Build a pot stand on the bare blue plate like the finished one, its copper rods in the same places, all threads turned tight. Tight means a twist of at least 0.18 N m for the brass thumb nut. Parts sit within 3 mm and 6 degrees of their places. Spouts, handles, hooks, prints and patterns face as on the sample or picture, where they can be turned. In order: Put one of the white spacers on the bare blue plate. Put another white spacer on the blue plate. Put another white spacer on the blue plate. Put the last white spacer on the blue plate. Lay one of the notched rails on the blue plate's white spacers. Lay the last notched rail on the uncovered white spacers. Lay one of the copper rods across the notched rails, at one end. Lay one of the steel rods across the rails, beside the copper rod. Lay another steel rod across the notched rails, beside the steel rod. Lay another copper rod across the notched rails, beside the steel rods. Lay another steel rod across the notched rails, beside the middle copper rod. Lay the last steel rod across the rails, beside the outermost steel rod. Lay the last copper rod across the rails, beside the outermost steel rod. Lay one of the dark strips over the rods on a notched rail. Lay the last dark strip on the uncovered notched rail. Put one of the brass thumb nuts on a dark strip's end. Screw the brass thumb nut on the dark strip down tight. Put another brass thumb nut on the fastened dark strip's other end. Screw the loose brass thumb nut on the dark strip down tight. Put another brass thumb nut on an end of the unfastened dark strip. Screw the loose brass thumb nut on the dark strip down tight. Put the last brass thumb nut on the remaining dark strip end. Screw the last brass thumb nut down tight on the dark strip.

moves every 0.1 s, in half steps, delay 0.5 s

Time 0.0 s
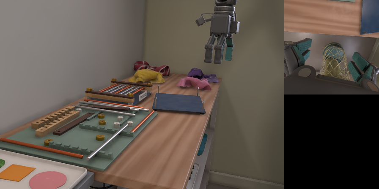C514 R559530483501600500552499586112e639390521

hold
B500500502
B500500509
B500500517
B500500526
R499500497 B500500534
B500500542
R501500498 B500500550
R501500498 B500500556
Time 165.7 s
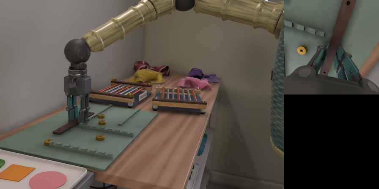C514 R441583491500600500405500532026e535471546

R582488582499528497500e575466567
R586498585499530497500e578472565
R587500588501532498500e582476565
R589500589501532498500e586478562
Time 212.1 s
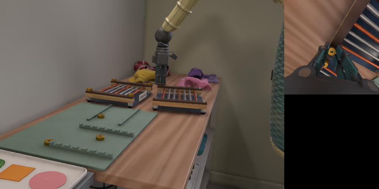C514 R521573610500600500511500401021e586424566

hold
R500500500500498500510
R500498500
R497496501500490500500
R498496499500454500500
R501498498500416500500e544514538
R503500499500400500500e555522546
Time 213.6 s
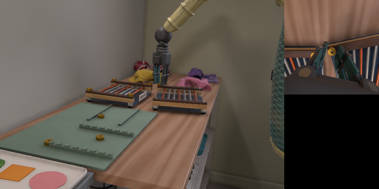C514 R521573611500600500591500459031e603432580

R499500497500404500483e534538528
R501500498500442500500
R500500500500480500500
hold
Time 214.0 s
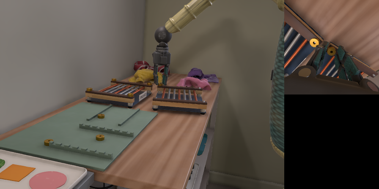C514 R521573611500600500594500535031e613440588

hold
R500498500500502500492
hold
hold
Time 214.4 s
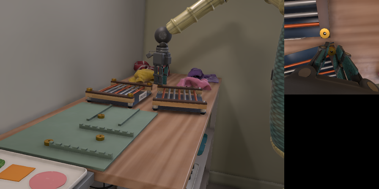C514 R521573610500600500561500579022e617445592

R500498500500548500500
R500498500500590500500
R500498500500590500500e470468476
R500498500502574501500
R500496500502566501500e476476478
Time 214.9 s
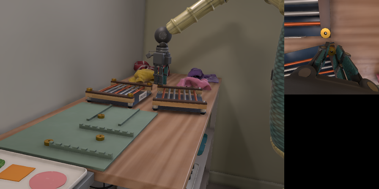C514 R521573610500600500561500579021e617445592

R500496500500564500500
R500496500500564500500
R500496500500564500500
R499496502500564500500e470478476
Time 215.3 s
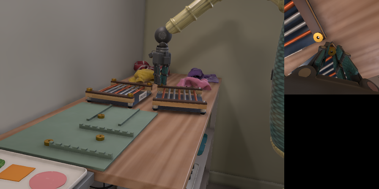C514 R521573610500600500594500535021e611439587

R499496502503562499500
R499496502503562499500e469478474
R497496501500562500500
R499496502500564500500
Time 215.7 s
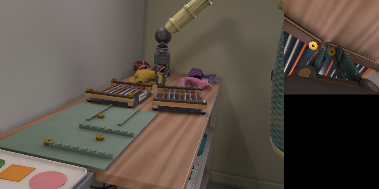C514 R521573610500600499599500486021e605434582

R499496502501564498500
R497494501503562499500e466482470
R497494501503562499500
R499494502500562500500
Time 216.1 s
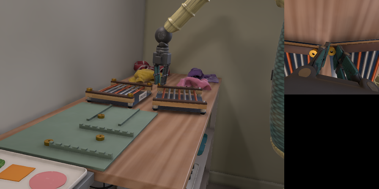C514 R521573610500600500581500442021e599430577

R497494501500558500500
R497494501502536501500
R497494501502514501500
hold
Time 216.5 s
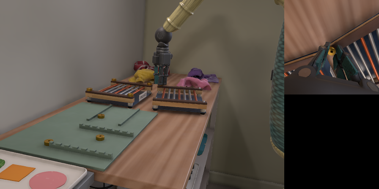C514 R521573610500600500545500411021e592426571

hold
R501498498500500500500
hold
hold
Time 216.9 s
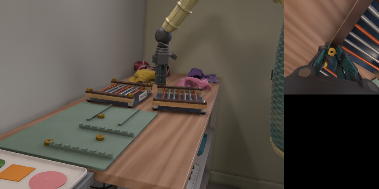C514 R521573610500600499512499401021e587425567

hold
R498496499500498500510
R497494501500490500500
R497496501502454501500
R500500500503416499500e542516537
R503500499501400498500
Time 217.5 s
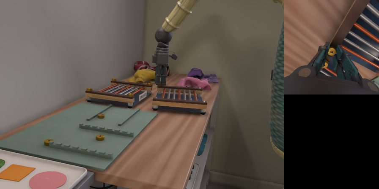C514 R521573610500600499511499401021e587424566

R500500500498398499500
R501500498500398500500e555532546
R499500497500398500500
R501500498500398500500
